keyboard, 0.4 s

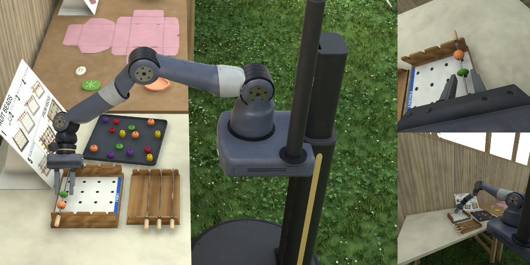R -407 1323 1432, 2 71 -71, -100 0 -2, 34. Base. Camera 1376, 1 60 80, 100 -2 0

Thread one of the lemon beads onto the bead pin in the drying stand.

> d4 r41 w9 i5
